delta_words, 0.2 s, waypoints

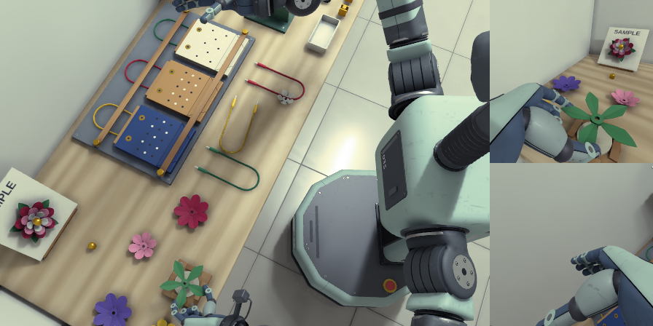R -98 583 512, -81 -9 -58, -57 32 75, 81, tips 13 -10 103, 18 89 104, 3 90 105, -11 90 102. L -116 895 31, -33 65 69, 90 1 43, 38, tips 14 -4 104, 13 -72 105, 6 -38 54, -8 -36 48. Base. Camera 945, 0 94 35, 100 0 0

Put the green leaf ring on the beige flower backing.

R right 0 L left 2 down 11 away 2 tipaway 0 close 15t500492500i501508500m500500500r500501501 B500501500
